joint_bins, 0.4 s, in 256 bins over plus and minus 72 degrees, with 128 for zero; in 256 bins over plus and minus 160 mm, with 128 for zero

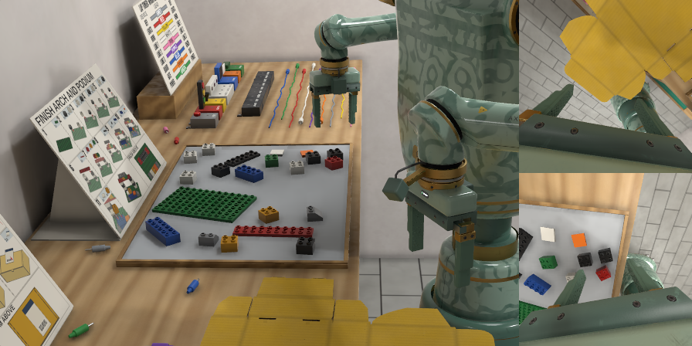R joints -62 26 53 136 90 -106 123, 92 -478 109, 1 -1 -100, -99 16 -2, 75. L joints 44 75 -54 133 105 -106 88, 318 319 169, 0 0 -100, -1 -100 0, 110. Torso joints 386. Base. Camera 905 1207 736, -32 -87 -37, -93 36 -6

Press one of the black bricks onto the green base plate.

148 113 118 119 113 119 116 101 128 128 128 128 128 128 128 255 128 128 128 128
